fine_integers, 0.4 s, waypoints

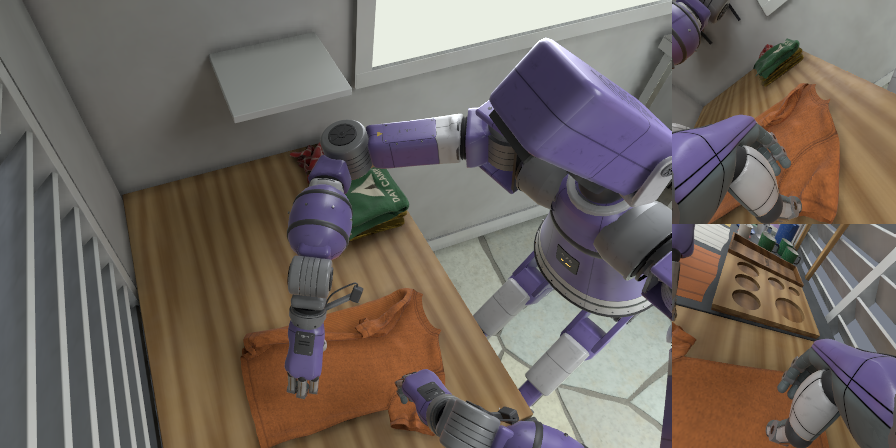R 554 -118 885, -5 -7 -100, 67 74 -9, 35, tips 15 22 124, 21 71 125, 4 72 125, -13 73 122. L 415 46 879, 1 0 -100, 17 99 0, 35, tips 15 -22 124, 21 -72 125, 4 -72 126, -12 -72 122. Base. Camera 723 229 1823, -34 -53 -78, -84 54 0
55441,-11760,88535,-11174,-29048,1275,3531,1516,2151,12406,2072,7146,12492,362,7218,12526,-1266,7265,12178,41509,4559,87916,2659,31241,2,3530,1463,-2153,12431,2128,-7210,12522,377,-7155,12561,-1244,-7213,12186,0,0,0

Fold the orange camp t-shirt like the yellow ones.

63838,-10005,87387,-9583,-29963,-19,3514,1530,2144,12404,2069,7152,12489,365,7224,12523,-1264,7270,12175,39977,4147,86500,3278,31284,-29,3520,1474,-2141,12430,2125,-7216,12519,379,-7161,12558,-1242,-7219,12182,-2,9,4
